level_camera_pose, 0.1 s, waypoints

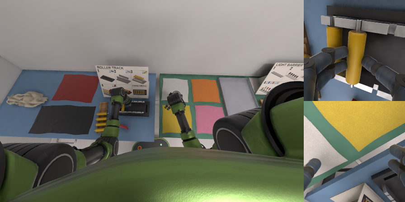R 151 837 362, -11 99 9, -55 1 -84, 99, tips 0 -59 145, 12 58 147, -12 57 146. L -243 901 357, -37 93 1, 93 37 -4, 17, tips 0 18 145, 12 -16 146, -12 -16 146. Base. Head -9 66. Camera 1764, 0 91 41, 100 0 0
R538709341489599509445501416099t500500500i500500500m500500500 L439725339463593501593537496017t500500500i500500500m500500500 B500500500 E500500

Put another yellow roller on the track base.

R538709341488599509446501416100 L439727339463593502593537497003t500486494i500511496m500511496 B500499500 E502499
